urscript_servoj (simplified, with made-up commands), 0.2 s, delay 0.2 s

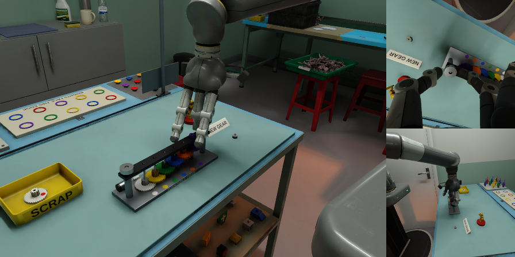R joints 55 62 81 109 -91 87 -98, 571 0 118, 0 0 -100, -51 86 1, 34, tips 0 -30 176, 30 122 159, 0 28 178, -30 122 160. Torso joints 733. Base. Camera 34 471 493, 68 -55 -49, -62 -79 3
servoj([0.9615, 1.0859, 1.4058, 1.9029, -1.5841, 1.5157, -1.7100])
rq_move(197)
set_thumb([0.000, -0.030, 0.176])
set_index([0.030, 0.122, 0.159])
set_middle([0.000, 0.028, 0.178])
set_ring([-0.030, 0.122, 0.160])
set_torso([0.733])
set_base([0.000, 0.000, 0.0000])

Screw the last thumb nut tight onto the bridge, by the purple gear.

servoj([0.9589, 1.0813, 1.3976, 1.9079, -1.5854, 1.5033, -2.4823])
rq_move(201)
set_thumb([0.000, -0.028, 0.176])
set_index([0.030, 0.126, 0.157])
set_middle([0.000, 0.025, 0.178])
set_ring([-0.030, 0.126, 0.155])
set_base([0.000, 0.000, -0.0002])
